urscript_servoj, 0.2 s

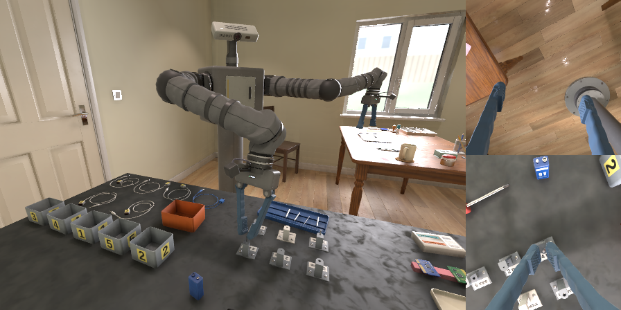R joints 91 35 -111 64 -121 88 -105, 675 -372 68, 9 -24 -97, -94 -35 0, 10. L joints 86 3 79 87 51 126 47, 441 615 204, 0 0 -100, 0 -100 0, 124. Camera 1030 -643 407, -80 51 -30, 54 84 0
servoj([1.5825, 0.6132, -1.9402, 1.1145, -2.1197, 1.5409, -1.8267]) # right
rq_move(234) # right
servoj([1.4944, 0.0441, 1.3814, 1.5239, 0.8854, 2.1934, 0.8163]) # left
rq_move(0) # left

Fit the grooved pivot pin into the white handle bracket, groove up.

servoj([1.5988, 0.6097, -1.9119, 1.0999, -2.0569, 1.5775, -1.8810]) # right
